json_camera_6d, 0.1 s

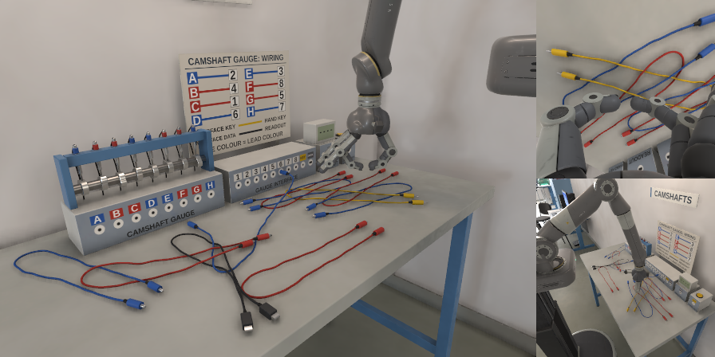R 275 -28 1012, 4 95 32, -100 2 4, 13, tips 0 -20 158, 30 124 157, 0 17 160, -30 126 156. Base. Camera 1255, -4 -94 -33
{"arm": {"position": [0.275, -0.028, 1.012], "rotation": [-0.033, 0.326, -0.945, -0.999, 0.023, 0.042], "gripper": 0.013, "thumb": [0.000, -0.020, 0.158], "index": [0.030, 0.124, 0.157], "middle": [0.000, 0.017, 0.160], "ring": [-0.030, 0.126, 0.156]}, "base": [0.000, 0.000, 0.000]}

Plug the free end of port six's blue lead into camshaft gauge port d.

{"arm": {"position": [0.274, -0.027, 1.012], "rotation": [-0.033, 0.325, -0.945, -0.999, 0.025, 0.043], "gripper": 0.013, "thumb": [0.000, -0.020, 0.158], "index": [0.030, 0.125, 0.157], "middle": [0.000, 0.017, 0.160], "ring": [-0.030, 0.124, 0.157]}, "base": [0.011, 0.000, 0.049]}
